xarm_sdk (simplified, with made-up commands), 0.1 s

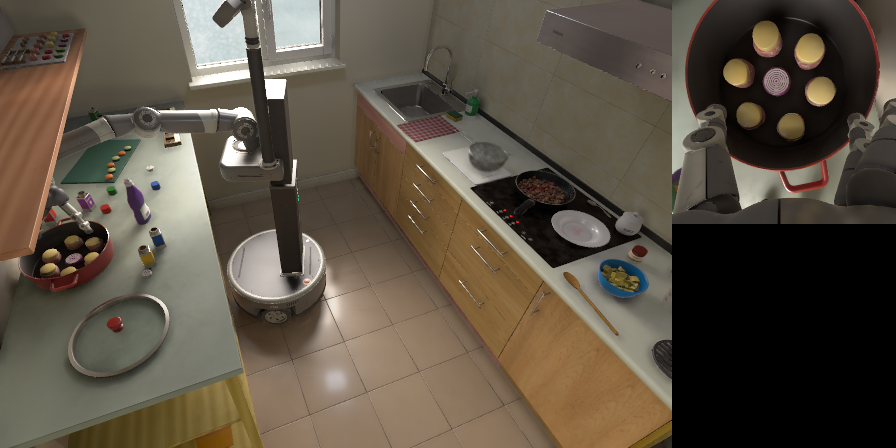R 679 513 104, -12 41 -91, 99 4 -11, 152, tips 0 -92 176, 30 125 156, 0 100 174, -30 125 157. Base. Camera -295 1588 1122, -3 -73 -68, -100 4 0
arm.set_servo_cartesian([678.9, 513.2, 103.9, -172.8, -24.1, 89.5])
arm.set_gripper_position(850)
arm.move_thumb(0.0, -92.3, 176.3)
arm.move_index(30.3, 125.0, 156.4)
arm.move_middle(0.0, 100.3, 174.0)
arm.move_ring(-30.3, 124.9, 156.6)
base.move(0.0, 0.0, 0.0)

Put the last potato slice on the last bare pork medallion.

arm.set_servo_cartesian([682.8, 510.5, 107.7, -172.2, -25.1, 88.7])
arm.set_gripper_position(807)
arm.move_thumb(0.0, -80.3, 175.3)
arm.move_index(30.3, 124.1, 156.6)
arm.move_middle(0.0, 81.3, 177.0)
arm.move_ring(-30.3, 125.5, 156.4)
base.move(0.1, 0.0, -0.1)
